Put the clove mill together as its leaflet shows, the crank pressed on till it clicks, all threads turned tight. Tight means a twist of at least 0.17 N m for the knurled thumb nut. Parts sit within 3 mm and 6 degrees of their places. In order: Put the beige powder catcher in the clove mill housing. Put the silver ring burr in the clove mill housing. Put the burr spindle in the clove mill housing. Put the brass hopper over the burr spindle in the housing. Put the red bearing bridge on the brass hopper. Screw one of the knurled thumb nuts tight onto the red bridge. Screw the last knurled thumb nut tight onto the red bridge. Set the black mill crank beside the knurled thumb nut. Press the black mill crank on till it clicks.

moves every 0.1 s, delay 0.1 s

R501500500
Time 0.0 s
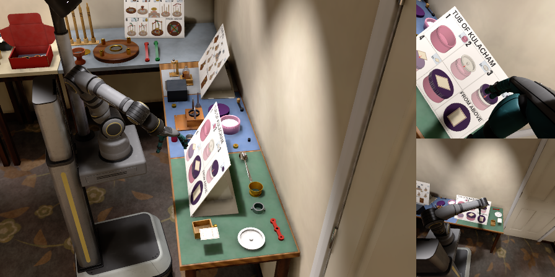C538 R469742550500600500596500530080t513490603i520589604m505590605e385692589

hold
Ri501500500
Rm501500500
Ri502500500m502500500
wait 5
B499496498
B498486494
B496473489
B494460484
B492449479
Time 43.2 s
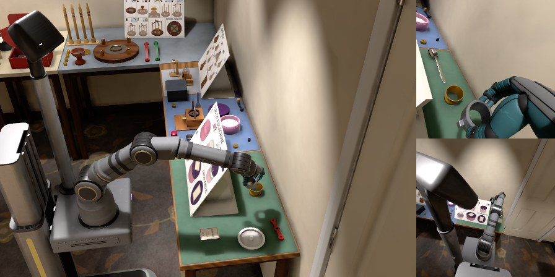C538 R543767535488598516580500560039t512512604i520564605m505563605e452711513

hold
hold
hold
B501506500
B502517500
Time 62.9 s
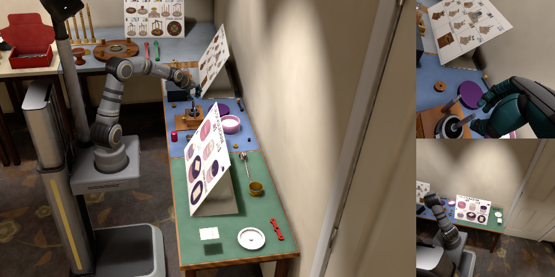C538 R487775690504600509579492561020t512523605i520556606m506555605e417696617

hold
R509492495501499501500t500499500i500502500m500502500
R520485491502499502500t500493500i500507500m500507500
R535478487503498504500t500488500i500512500m500513500
R545479486504497505500t500484500i500516500m500516500
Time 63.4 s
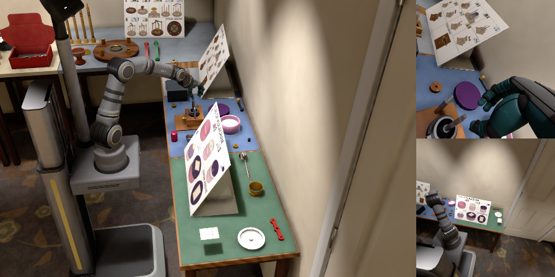C538 R492771688502599510579492561033t512517605i520562606m506562605e421696614

R553483486504497506500t500482500i500517500m499517500
R557488487505497506500t500484500i500515500m499514500e540520498
R559494489505497506500i500509499
R557498491505497505500
R549500493504497504500
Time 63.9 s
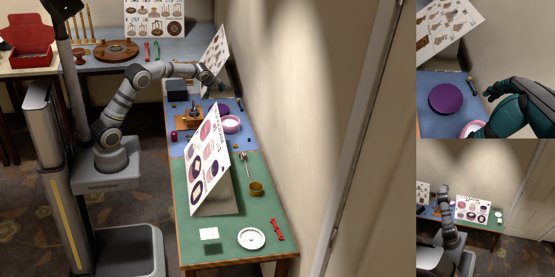C538 R517766683492598516576495565073t512496605i520582605m505581606e439706613

R537500495503498503500
R522500497
hold
hold
hold
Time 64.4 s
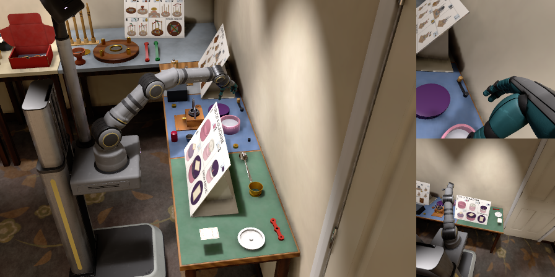C538 R526766682489598518575496566073t512496605i520582605m505582606e447714614

hold
hold
hold
R499499499
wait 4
B500496500
B501488500
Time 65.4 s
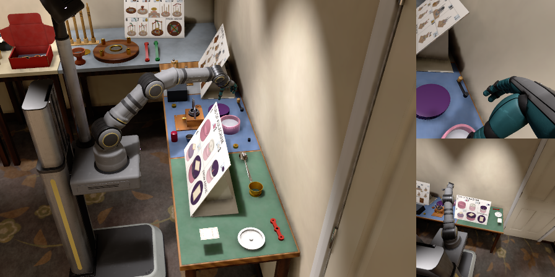C538 R526766682489598518575496566073t512496605i520582605m505582606e447713613

B502478500
B503469500
B503461500
B503454500
B504447500
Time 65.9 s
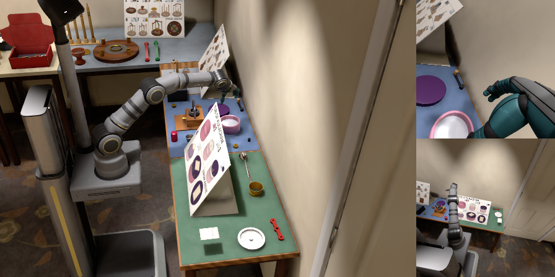C538 R529766668489598518575496566073t512496605i520582605m505582606e450713597

B505441499
B506436499
B506431500
B506428500
R500499499 B505427500
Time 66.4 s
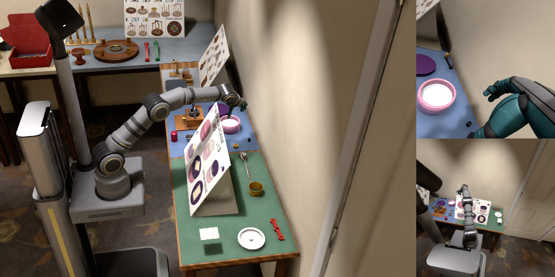C538 R537766636489598518575496566073t512496605i520582605m505582606e458713564

B506426499
B506427500
B506428500
B505431500
B505435499
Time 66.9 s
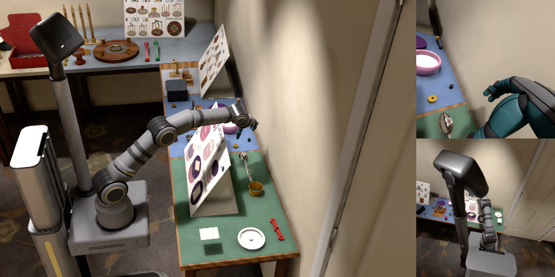C538 R545766599489598518575496566073t512496605i520582605m505582606e466713527

B505441499
B504447500
B504453500
B503461500
B503469500
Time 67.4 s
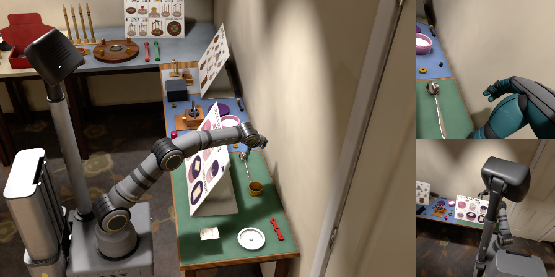C538 R551766571489598519575496566073t512496605i520582605m505582606e472713501

B502478500
B501487500
hold
hold
hold
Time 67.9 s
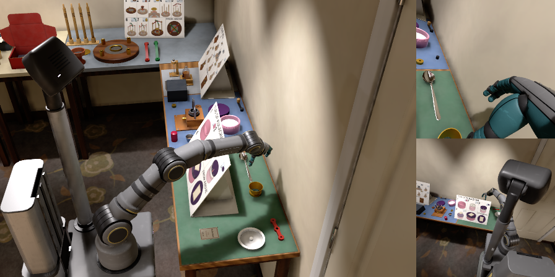C538 R553766563489598519575496566073t512496605i520582605m505582606e473713495

hold
hold
R503510499501499502500
R506522500503498504500
R508538499504497507500
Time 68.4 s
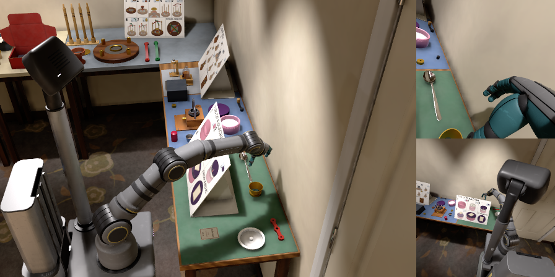C538 R554769564487597519574497567073t512496605i520582605m505582606e475716495

R508547498505496508500
R503551497506495509500
R499550496506496508500
R497541496504497506500
R497532497
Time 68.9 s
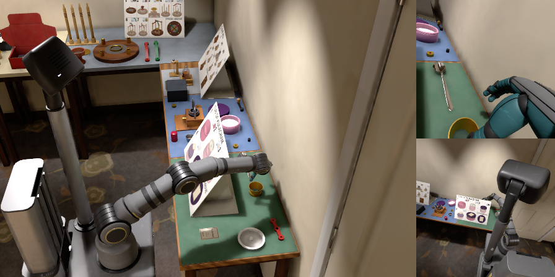C538 R554790563474593526570500571073t512496605i520582605m505582606e484728493

R498518498
hold
R500501499
hold
hold
R499511500
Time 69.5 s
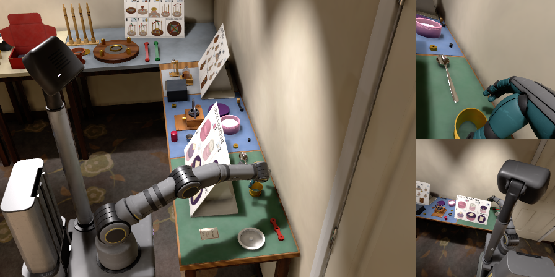C538 R554795563473593526570500571073t512496605i520582605m505582606e485730493

R499522500501500500500
R499529500
R500527499
R500517499
hold
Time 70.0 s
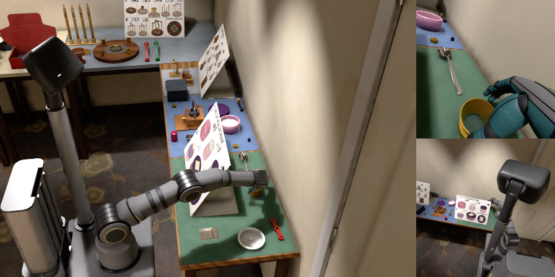C538 R554805563473593526570500571073t512496605i520582605m505582606e486735493

hold
R500500499
hold
Rt500501500i500496501m500498500
R500499499500501500500t500503500i500494501m500496500
Rt500503500i500495500m500496500
Rt500503500m500496500
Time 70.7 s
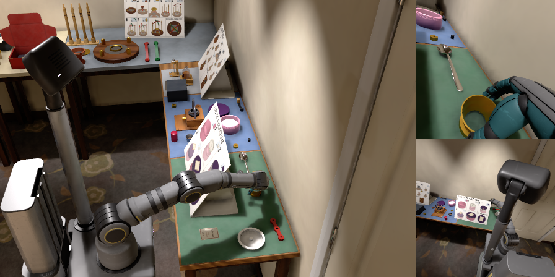C538 R554806563473593527571500571068t512498605i520578606m505579606e487736493

R500499500500499500500t500503500i500497500m500495500
Ri500496500
Rt500502500i500496500m501495500
Rt500502500i500496500m501495500
Ri500496500m500495500
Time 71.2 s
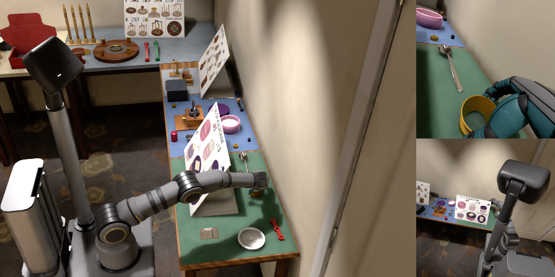C538 R554806563473593526570500571057t512502605i520572605m506571606e487736493

Rt500502500i500496500m500495500
Ri500496500m500495500
Rt500502500i500501500m500495500
Rt501500500i500500499m500499500
Rt500505500i500497500m500498499
Rt500510500i500495500m500495498
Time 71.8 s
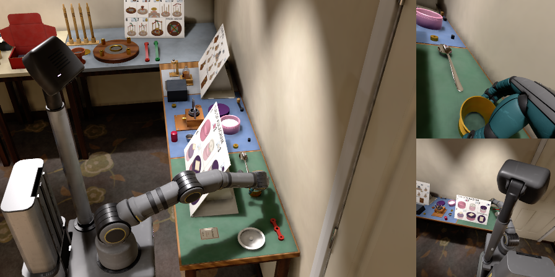C538 R554806563473593526570500571052t513503605i520569605m506567606e487736493

Rt500512500i500495500
R500497499t501512500i500493500m500493499
R502486498i499493499
R504472497
R505456496
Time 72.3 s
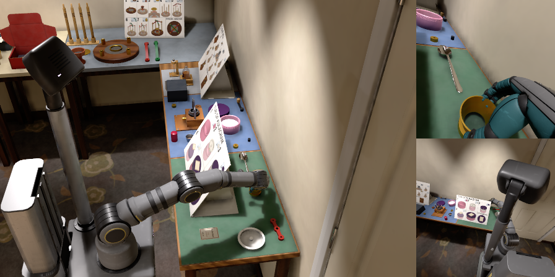C538 R554802563473593526570500571048t513505605i520567605m506565605e486734493

R504445496
R498439496
R490439496
R479443497
R470450497
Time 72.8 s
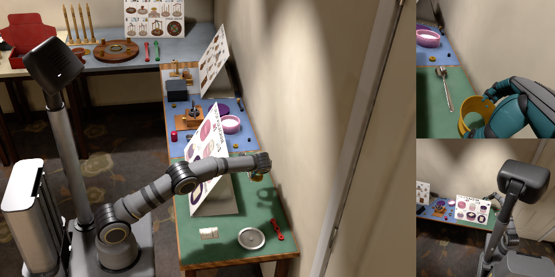C538 R552777561474593526570500571048t513505605i520567605m506565605e481721491

R467462498
R471474498
R481487499
hold
hold
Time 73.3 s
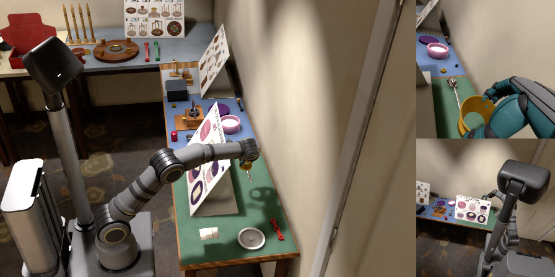C538 R541766561473593526570500571048t513505605i520567605m506565605e472708488

hold
hold
B500506500
B500518500
R500499501t500512499 B500531500
B501543500
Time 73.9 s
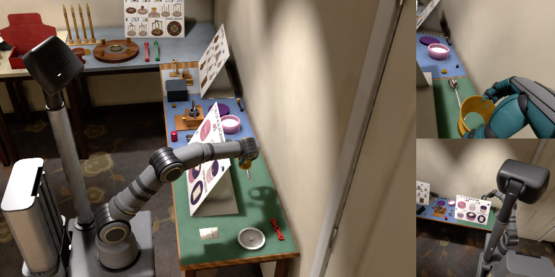C538 R541766565473593527570500571048t513505605i520567605m506565605e471708494

B501553500
B501561500
B500566500
B500568500
B500566500
